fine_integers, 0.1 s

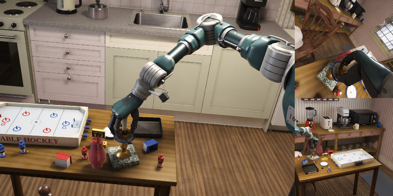R 481 -347 126, 1 -2 -100, 98 20 1, 34, tips 19 20 124, 24 69 125, 5 70 126, -10 43 56, -22 42 51. Camera 743 473 770, -33 -80 -50, -94 34 7
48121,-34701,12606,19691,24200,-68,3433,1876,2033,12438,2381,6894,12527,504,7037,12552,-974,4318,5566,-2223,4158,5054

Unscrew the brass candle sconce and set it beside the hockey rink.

48145,-34731,12836,19808,24135,-63,1968,1875,4235,11837,2281,5895,12227,503,5839,12152,-985,4292,5591,-2181,4160,5093
